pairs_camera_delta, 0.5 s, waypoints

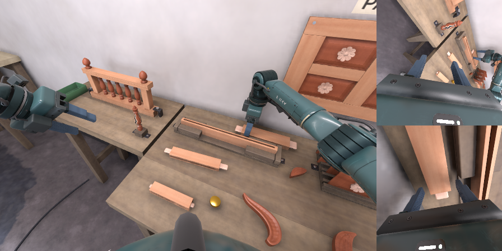R 254 4 686, 0 74 67, -44 60 -67, 78. L -288 -4 446, 43 30 85, 84 -48 -26, 62. Base. Head 0 42. Camera 503, 0 -74 -67

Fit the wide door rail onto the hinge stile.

R: position x=+2 y=+17 z=+15 rotation rx=+0.2 ry=+0.1 rz=-0.1 grip=-40 | L: position x=+0 y=+0 z=+0 | base forward=+0 left=+0 turn_left=+0.0 | head pan=+0.0 tilt=-0.2
